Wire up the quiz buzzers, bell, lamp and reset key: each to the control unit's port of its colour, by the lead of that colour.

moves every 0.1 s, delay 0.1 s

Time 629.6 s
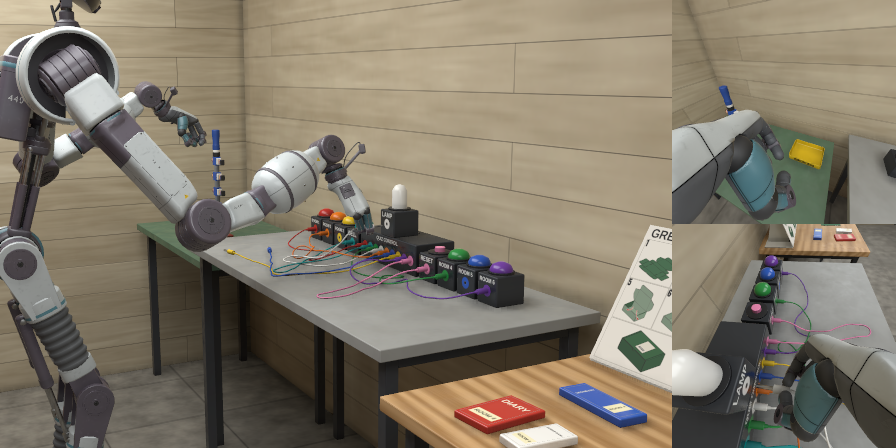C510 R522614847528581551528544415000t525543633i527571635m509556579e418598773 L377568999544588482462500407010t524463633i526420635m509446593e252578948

R511497506501498498500
R509500505
R505501503
R502500501
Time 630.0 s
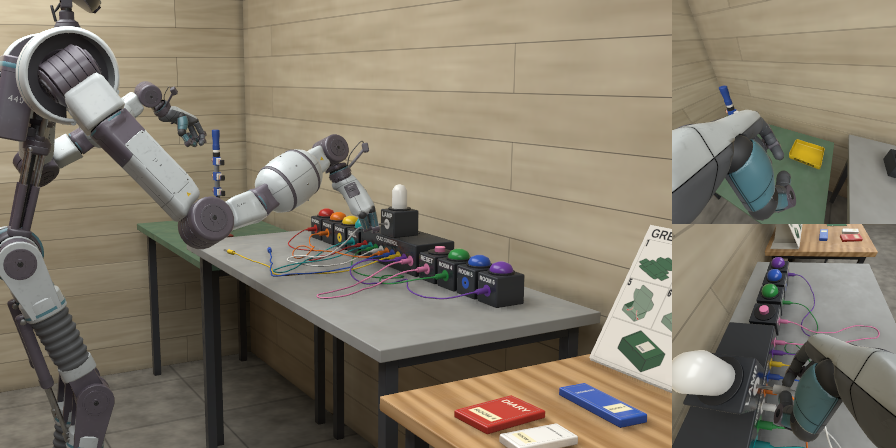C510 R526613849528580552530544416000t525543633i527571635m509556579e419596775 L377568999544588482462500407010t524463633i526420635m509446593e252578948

hold
hold
R504500502t501507497i501494497m500499501
R507500504t502511495i502490495
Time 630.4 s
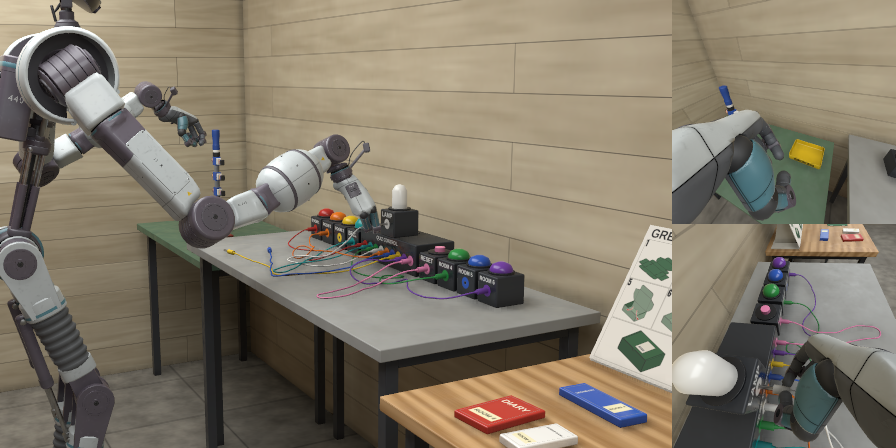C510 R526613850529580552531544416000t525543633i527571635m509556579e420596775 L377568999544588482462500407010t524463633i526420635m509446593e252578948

R509499505t502512495
R509500505t501509496i501492496
R507500503t501502499i500497499
Rt500499500i500500499
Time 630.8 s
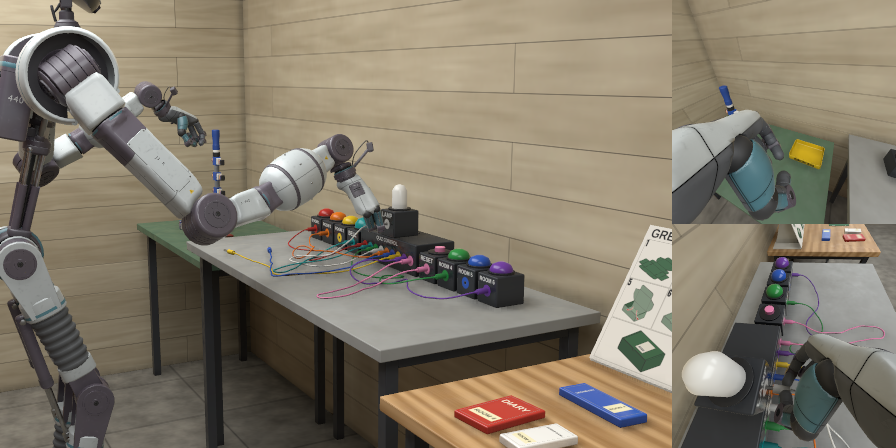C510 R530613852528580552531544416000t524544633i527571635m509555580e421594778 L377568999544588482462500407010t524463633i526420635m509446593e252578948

Rt501498500i500501500
hold
Rt501498500i500501500
Rt500496500i500503500
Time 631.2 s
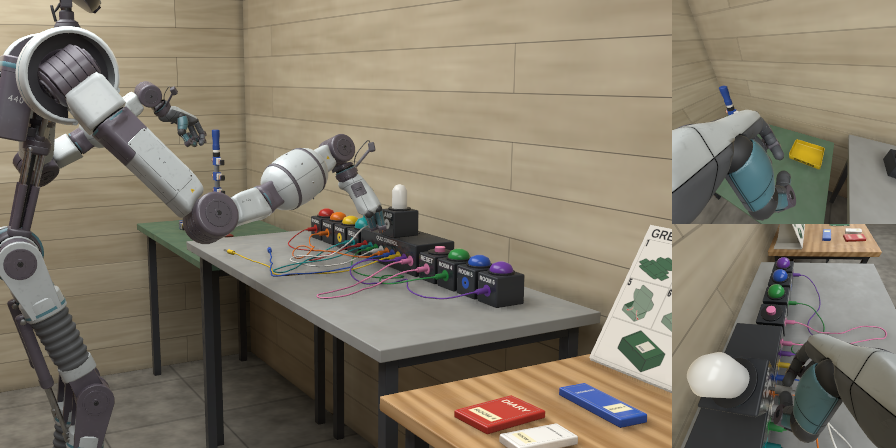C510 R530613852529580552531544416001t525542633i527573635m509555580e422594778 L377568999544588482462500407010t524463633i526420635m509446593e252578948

Rt500494500i499508500m500500504
Rt500496500m500500507
Rt499498500i499504500m500500507
R499501500m500500507
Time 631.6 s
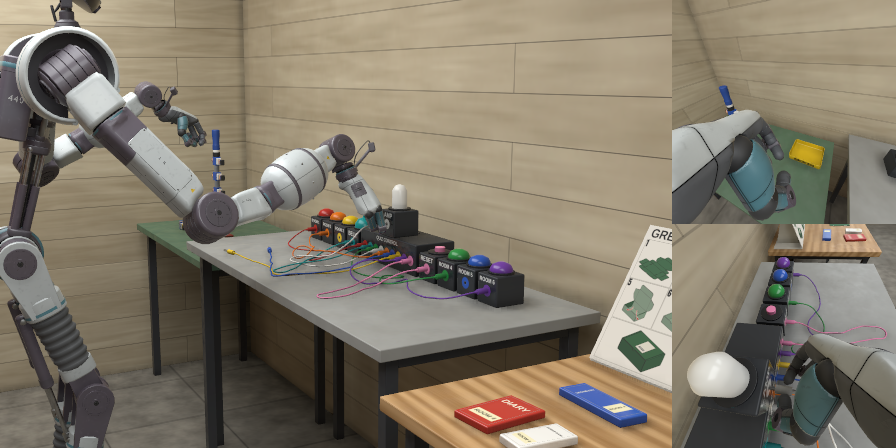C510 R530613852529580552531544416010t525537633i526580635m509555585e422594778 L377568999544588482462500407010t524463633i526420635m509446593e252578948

R495502497m500499506
R490503495
R488503493m500500502
R488503494
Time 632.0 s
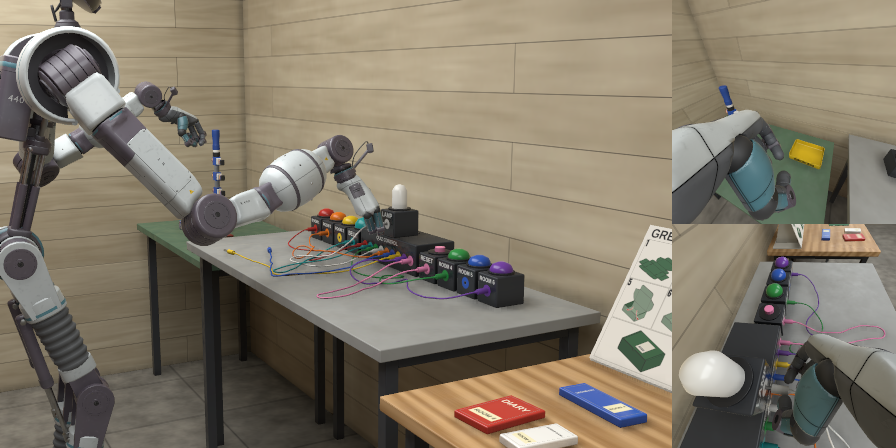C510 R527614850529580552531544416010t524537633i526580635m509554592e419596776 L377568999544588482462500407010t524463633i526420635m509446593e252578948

R493502496
Rm500500501e500499496
hold
Rt500501500i500499500
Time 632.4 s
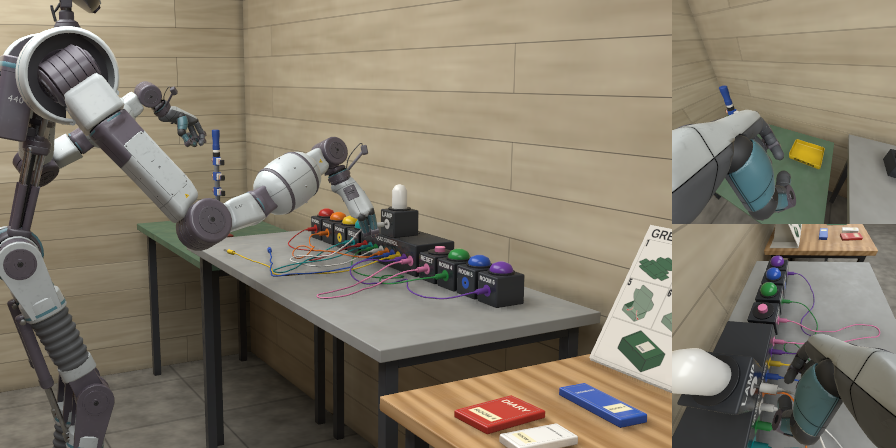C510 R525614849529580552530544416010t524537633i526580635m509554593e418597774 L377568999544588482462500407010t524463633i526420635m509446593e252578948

Rt500504500i500496500
hold
Rt500503500i500496500
Rt500502500i500496500
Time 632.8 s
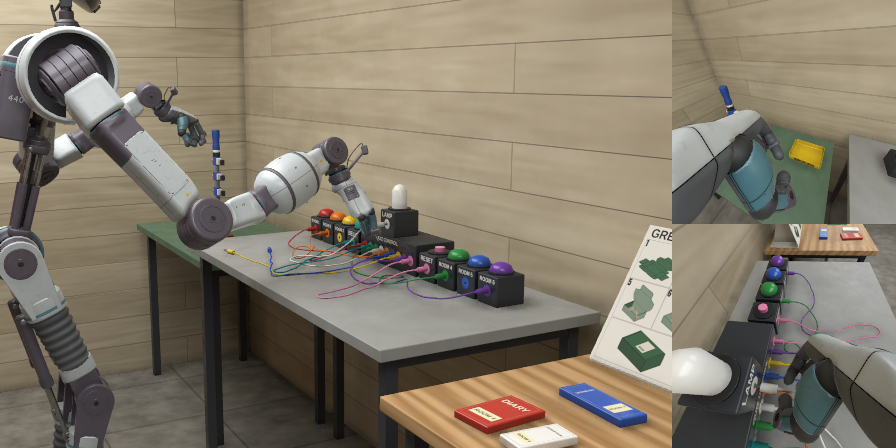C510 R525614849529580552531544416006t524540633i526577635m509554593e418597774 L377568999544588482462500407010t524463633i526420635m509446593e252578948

Rt500502500i500496500
Rt500503500i500496500
Rt500503500i500496500
Rt500504500i500496500
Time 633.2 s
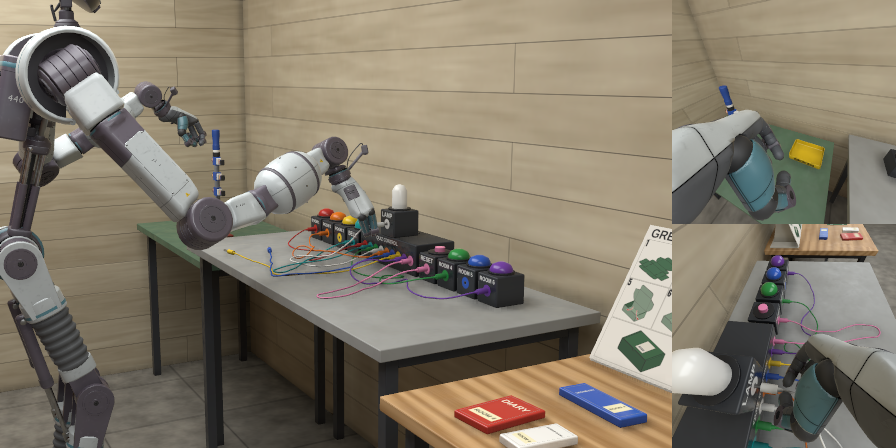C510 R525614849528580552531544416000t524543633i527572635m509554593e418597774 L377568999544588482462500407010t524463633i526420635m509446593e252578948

Rt500504500i500495500
Rt500504500i500495500
Rt500504500i500495500
Rt500504500i501495499
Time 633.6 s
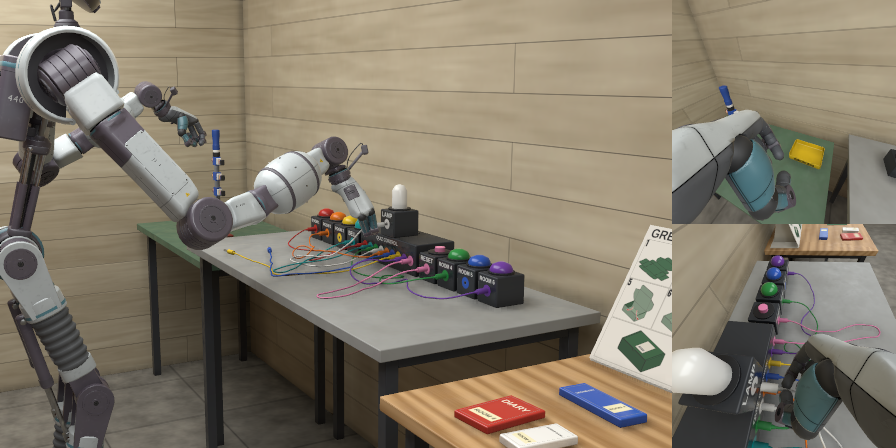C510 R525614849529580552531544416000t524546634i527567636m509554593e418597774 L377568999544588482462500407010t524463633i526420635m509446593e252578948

Rt500502499i500499499
Rt501508496i501492496m500500498
Rt502513493i503487493m500499496
hold
R504500502t502513493i503488492m500500496
R508500504t502515492i503486491m500500496
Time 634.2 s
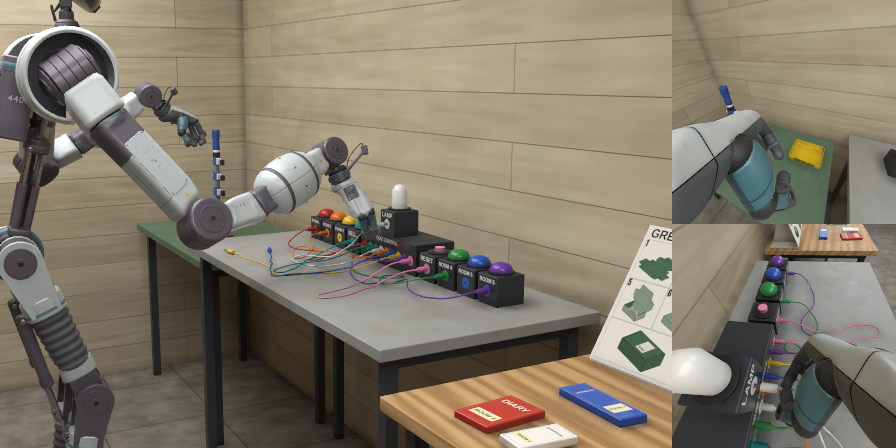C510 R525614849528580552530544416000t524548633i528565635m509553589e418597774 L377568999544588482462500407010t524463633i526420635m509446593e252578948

R511500506t502516492i503485491m500500496
R513500507t503517491i504483490m500500496
R513501508t504520489i504481488m500500496
R512501507t504522487i505479486m500500496
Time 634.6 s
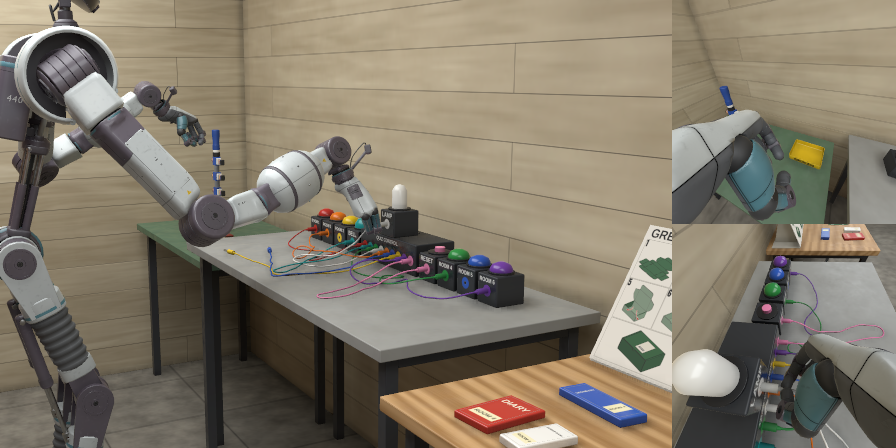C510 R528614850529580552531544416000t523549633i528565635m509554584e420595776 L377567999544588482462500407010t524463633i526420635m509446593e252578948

Rt505523486i505477484m500500497
Rm500501497
R511501505
Rm500502499
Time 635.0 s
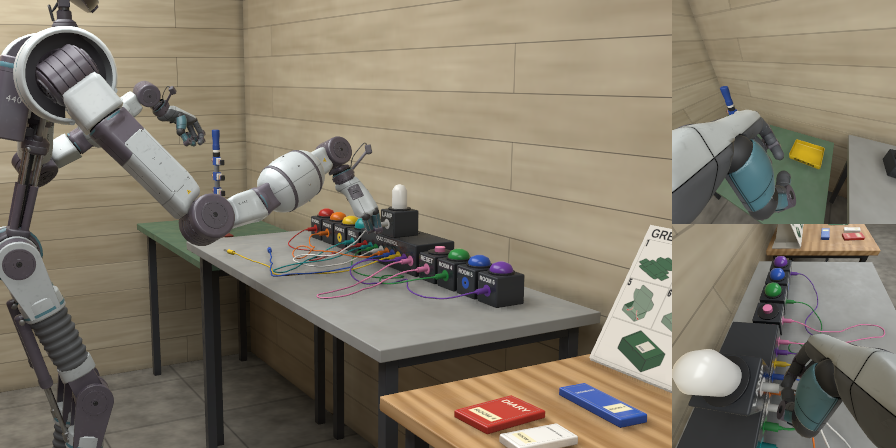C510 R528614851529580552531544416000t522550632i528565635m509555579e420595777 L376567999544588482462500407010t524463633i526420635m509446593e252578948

Rm500501499
R510501505
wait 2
R504501502
R500501500
R500501500
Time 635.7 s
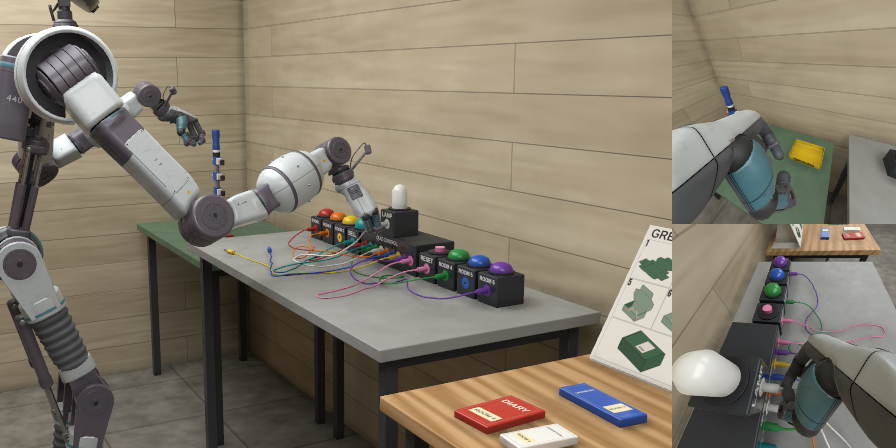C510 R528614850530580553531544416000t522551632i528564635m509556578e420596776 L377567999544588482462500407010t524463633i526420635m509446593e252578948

Ri505478485
Rt504514491i503487490m500500503
Rt503498499i500504498m500500507
Rt502486503i498515501m500499513
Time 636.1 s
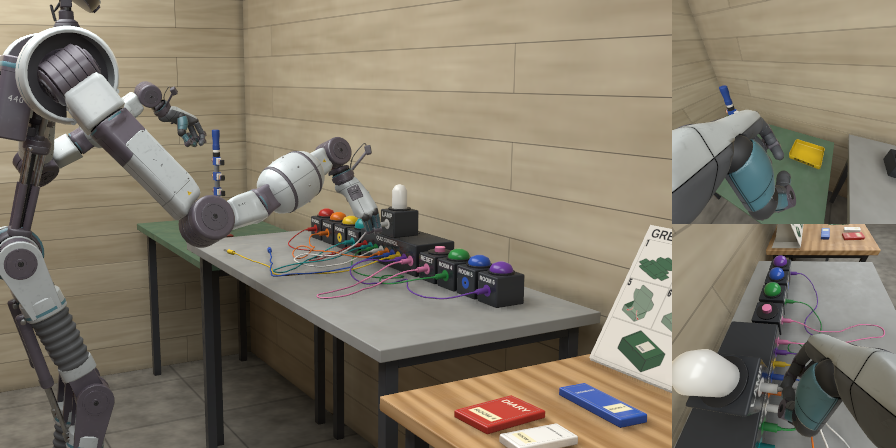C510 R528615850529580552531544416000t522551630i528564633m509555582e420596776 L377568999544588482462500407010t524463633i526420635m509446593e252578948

Rt502484504i498517502
Rt502486503i498514502m499500507
Rt500495500i499505501
Rt500500499i499500500m500500501
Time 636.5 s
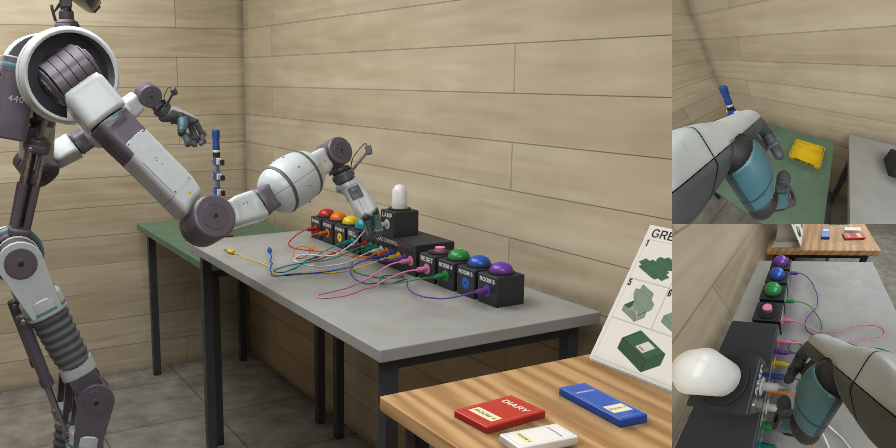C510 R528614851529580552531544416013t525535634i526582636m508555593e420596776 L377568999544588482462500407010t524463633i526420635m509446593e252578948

R500498499i500498499
R498493496i500498500
R497486493499500500500i500499500
R493482490498500500500e503498490
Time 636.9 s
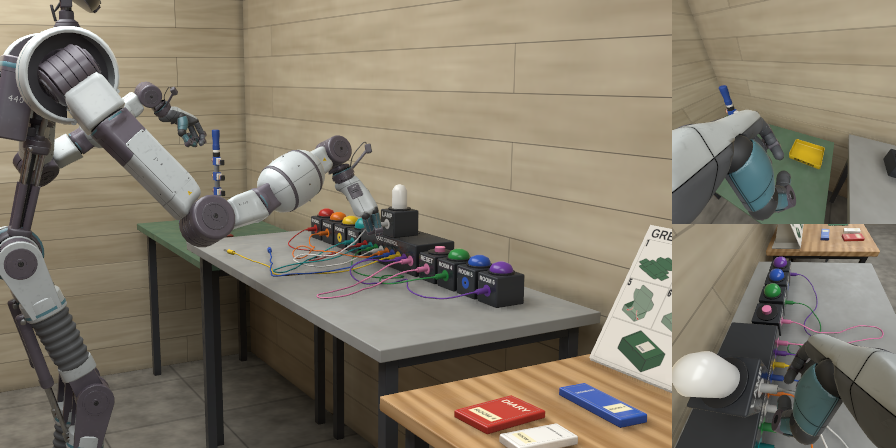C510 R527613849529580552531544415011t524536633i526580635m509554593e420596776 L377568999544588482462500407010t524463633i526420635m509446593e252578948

R488481489496500499500
R482481487494500498500
R479480487492500498500
R481483489493500498500
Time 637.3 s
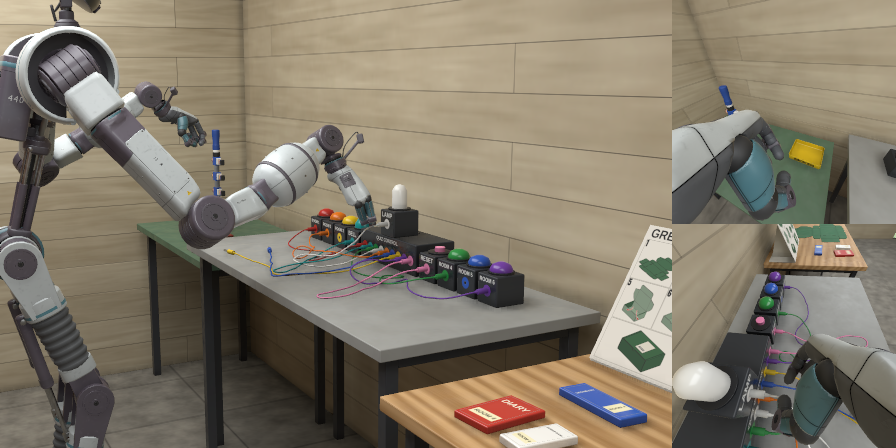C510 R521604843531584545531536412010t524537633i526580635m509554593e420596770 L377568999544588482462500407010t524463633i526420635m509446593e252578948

R485488492495500499500
R492494495497500499500
hold
hold
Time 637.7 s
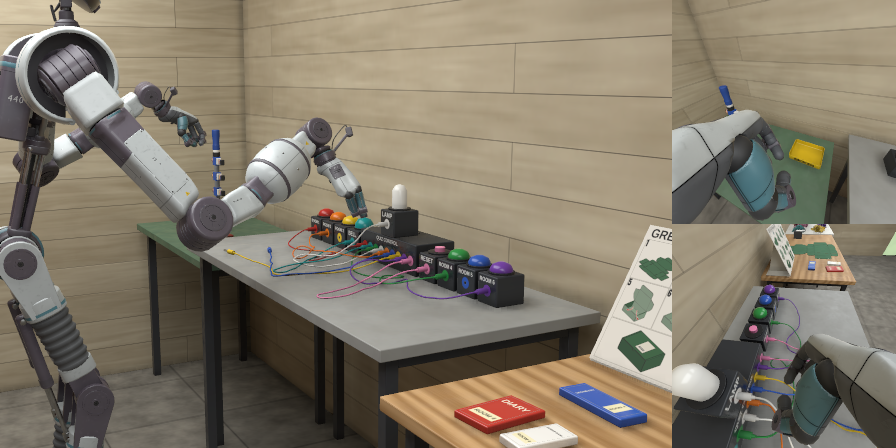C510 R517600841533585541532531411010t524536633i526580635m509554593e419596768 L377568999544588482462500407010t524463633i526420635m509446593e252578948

hold
R490500496500499501500
R478500491500498500500e491508484
R465501485500498500500e484513476
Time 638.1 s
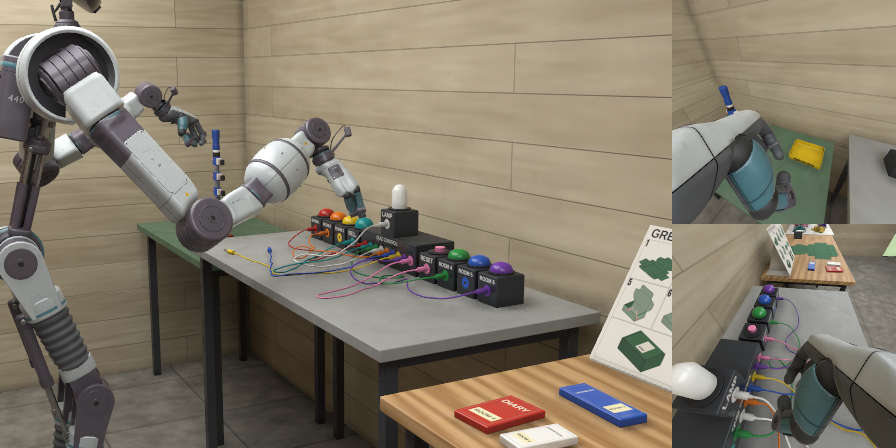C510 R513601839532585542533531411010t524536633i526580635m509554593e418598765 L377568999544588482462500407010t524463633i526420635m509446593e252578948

R457502483499497500500e479515473
R453502489498493499500e476514473
R452505498498489499500e478512475
R459507510497485499500e484508480
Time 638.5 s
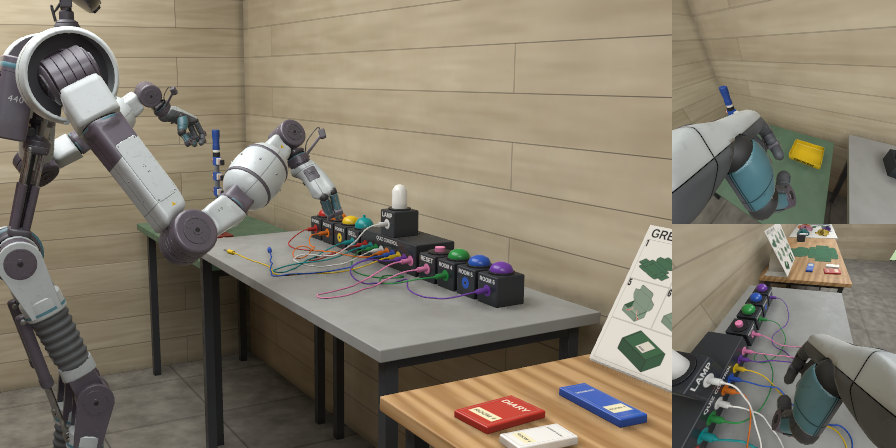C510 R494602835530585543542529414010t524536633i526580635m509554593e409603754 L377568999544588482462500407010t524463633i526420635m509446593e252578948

R468509519496483499500e491504487
R477507526497482498500e497500492
R481508529497481498500
R485508531497481497500
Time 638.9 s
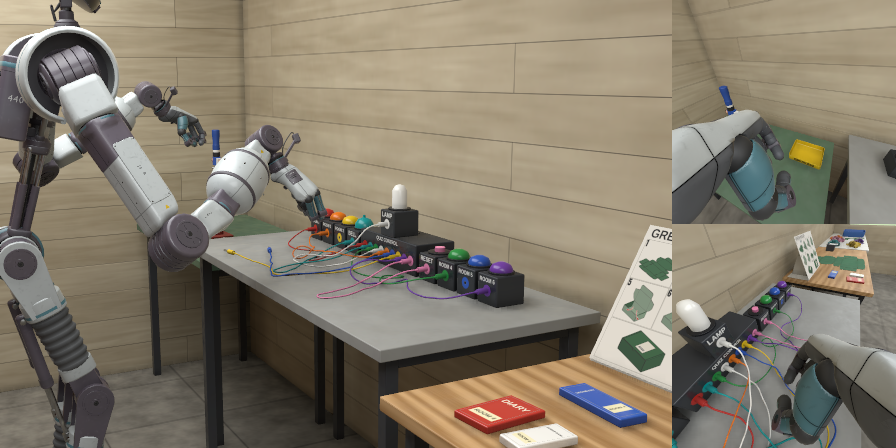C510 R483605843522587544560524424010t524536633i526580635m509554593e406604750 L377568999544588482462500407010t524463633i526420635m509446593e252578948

R487507532498481497500
R488507532498481497500
R488507532499482496500e505497499
R488508532499482496500e505496498
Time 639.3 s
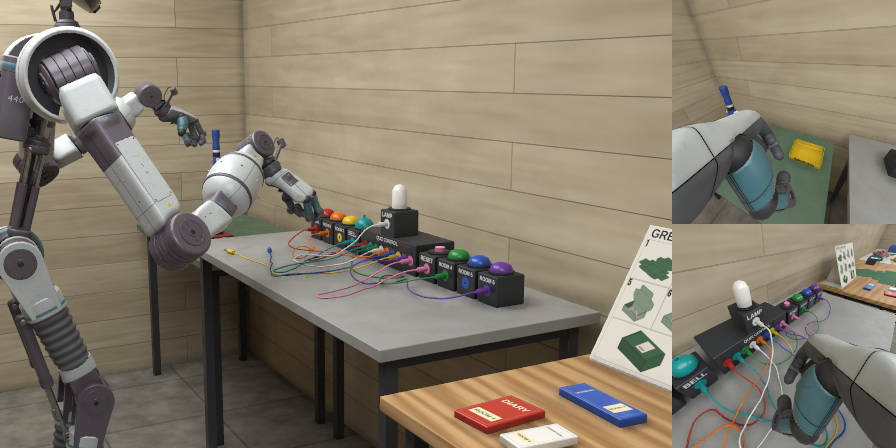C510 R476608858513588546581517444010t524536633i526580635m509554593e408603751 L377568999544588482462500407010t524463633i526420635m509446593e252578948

R487509531499481496500e504497499
R486507531499481496500e503497499
R484508530500481496500e502498499
R483507529500481496500e502498498
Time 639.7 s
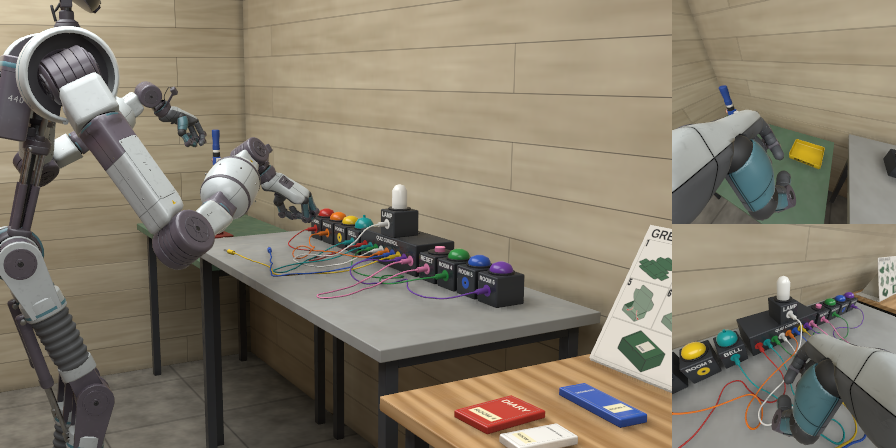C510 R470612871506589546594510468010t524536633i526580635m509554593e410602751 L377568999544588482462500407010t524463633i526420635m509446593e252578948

R480510527500482496500e501499497
R478510526501482496500
R475510525501481496500
R473510523501482496500
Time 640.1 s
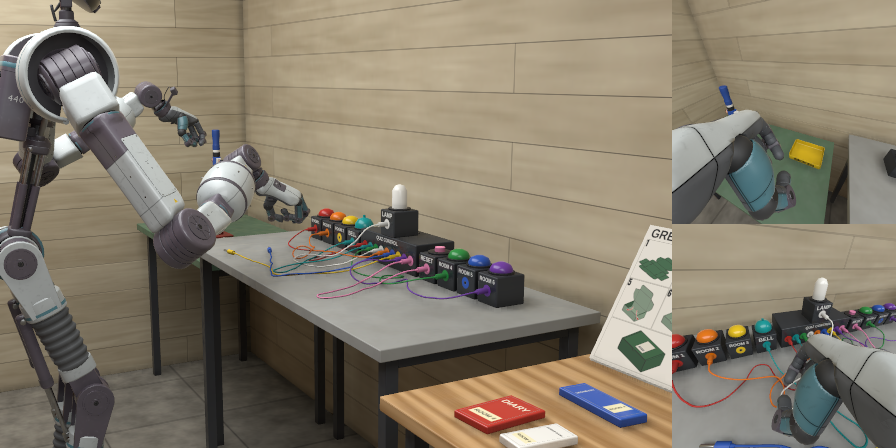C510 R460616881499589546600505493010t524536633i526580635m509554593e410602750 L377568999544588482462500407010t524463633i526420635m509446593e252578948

R473509521501483496500
R478508517502487497500e501499495
R485505512502490498500e502498496
R493502506
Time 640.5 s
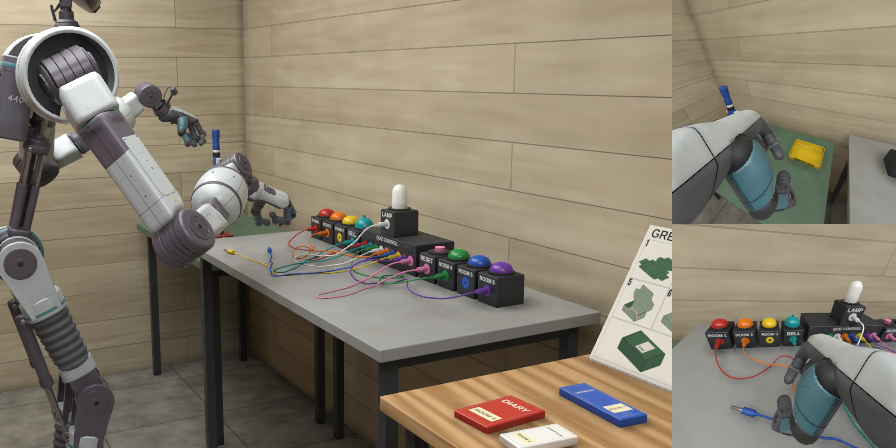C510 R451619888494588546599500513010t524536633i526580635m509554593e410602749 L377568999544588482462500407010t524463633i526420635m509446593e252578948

hold
hold
R500501499500500500500
R499501501
R497505509500502501500
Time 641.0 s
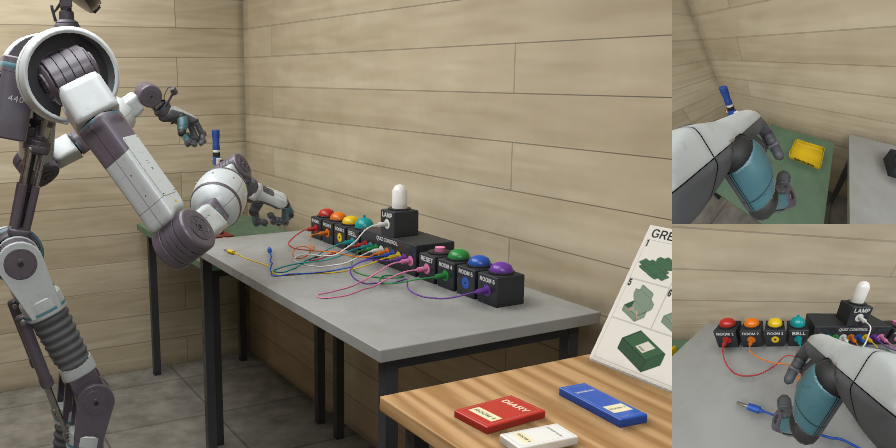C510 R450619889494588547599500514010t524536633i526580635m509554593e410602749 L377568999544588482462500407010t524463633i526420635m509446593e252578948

R495511520500504502500
R492520530499506502500
R491527534499507502500e487513538
R493535526500506501500e486511526
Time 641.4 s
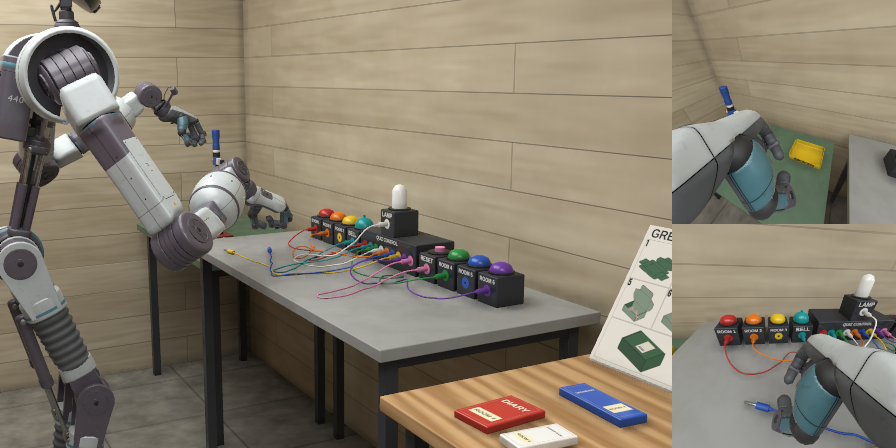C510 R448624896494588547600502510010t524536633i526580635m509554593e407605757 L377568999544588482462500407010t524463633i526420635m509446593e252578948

R496539514500503501500e486509512
R499534504e488507502
R500525500e492504499
R500519499e495503498
